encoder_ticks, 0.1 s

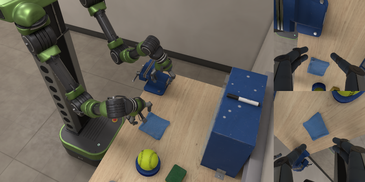R joints 18 31 102 -118 105 -40, 611 -245 1067, 6 34 -94, -52 -79 -32, 69, tips 0 -44 145, 12 43 147, -12 43 147. L joints -25 35 101 -21 -100 -157, 615 14 1062, -1 0 -100, 99 14 -1, 59, tips 0 39 145, 12 -38 147, -12 -38 146. Torso joints 612. Camera 920 -859 2020, -31 58 -75, 90 43 -4
2253,2400,3206,701,3242,1591,69,0,-44,145,12,43,147,-12,43,147,1764,2442,3200,1811,907,260,59,0,39,145,12,-38,147,-12,-38,146,612

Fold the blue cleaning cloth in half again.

done
